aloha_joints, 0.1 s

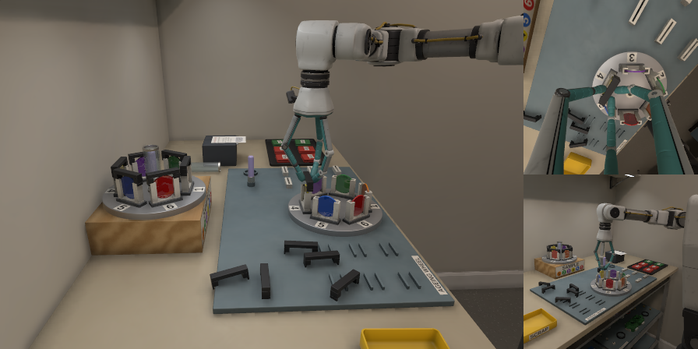R joints 87 48 -84 114 87 -93 -116, 556 -189 107, 0 0 -100, -100 -3 0, 16, tips 0 -16 200, 11 8 199, -11 8 199. Torso joints 319. Base. Camera 679 570 414, -2 -93 -37, -100 2 0
[1.526, 0.844, -1.459, 1.995, 1.520, -1.632, -2.022, 0.09, 0.000, -0.016, 0.200, 0.011, 0.008, 0.199, -0.011, 0.008, 0.199, 0.319, 0.000, 0.000, 0.000]

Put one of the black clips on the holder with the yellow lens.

[1.519, 0.856, -1.455, 2.006, 1.507, -1.611, -2.030, 0.09, 0.000, -0.014, 0.200, 0.012, 0.007, 0.199, -0.012, 0.007, 0.199, 0.319, 0.000, 0.000, 0.000]
